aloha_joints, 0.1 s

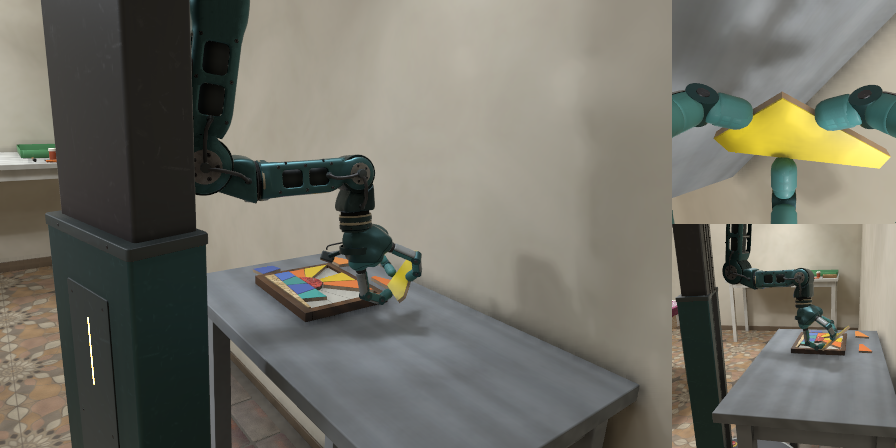R joints 27 -16 109 -8 -89 -12, 348 -153 882, 61 -29 -74, 75 -10 66, 45, tips 0 -31 137, 26 15 137, -26 15 136. Torso joints 823. Base. Camera -434 -632 1230, 75 62 -25, 64 -76 4
[0.479, -0.280, 1.903, -0.147, -1.561, -0.215, 0.30, 0.000, -0.031, 0.137, 0.026, 0.015, 0.137, -0.026, 0.015, 0.136, 0.823, 0.000, 0.000, 0.000]

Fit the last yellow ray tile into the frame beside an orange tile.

[0.362, -0.285, 1.900, -0.282, -1.548, -0.422, 0.20, 0.000, -0.030, 0.137, 0.021, 0.012, 0.134, -0.021, 0.012, 0.134, 0.823, 0.000, 0.000, 0.000]
